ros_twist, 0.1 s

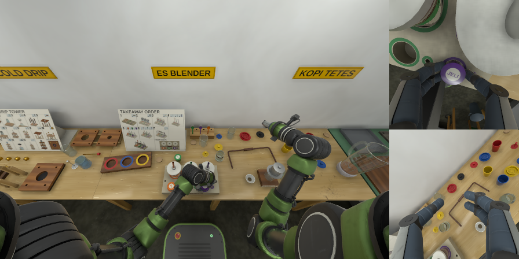R 524 -367 364, 63 -25 -73, -60 -76 -25, 38, tips 0 -28 146, 12 27 147, -12 27 147. L 361 -61 57, 0 0 -100, 26 -96 0, 33, tips 0 25 145, 12 -25 147, -12 -25 146. Base. Head 0 52. Camera 108 -1 896, 62 0 -78, 0 -100 0

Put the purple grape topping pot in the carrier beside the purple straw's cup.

right_twist: {linear: {x: 0.000, y: 0.000, z: 0.000}, angular: {x: 0.00, y: 0.00, z: 0.00}}
right_gripper: {position: 0.038}
right_thumb: {thumb_x: 0.000, thumb_y: 0.000, thumb_z: 0.000}
right_index: {index_x: 0.000, index_y: 0.000, index_z: 0.000}
right_middle: {middle_x: 0.000, middle_y: 0.000, middle_z: 0.000}
left_twist: {linear: {x: -0.001, y: 0.002, z: 0.007}, angular: {x: 0.00, y: 0.00, z: 0.00}}
left_gripper: {position: 0.018}
left_thumb: {thumb_x: 0.000, thumb_y: 0.033, thumb_z: 0.016}
left_index: {index_x: 0.000, index_y: -0.022, index_z: 0.002}
left_middle: {middle_x: 0.000, middle_y: -0.029, middle_z: 0.011}
cmd_vel: {linear: {x: 0.000, y: 0.000}, angular: {z: 0.00}}
head: {pan: 0.00, tilt: 0.00}
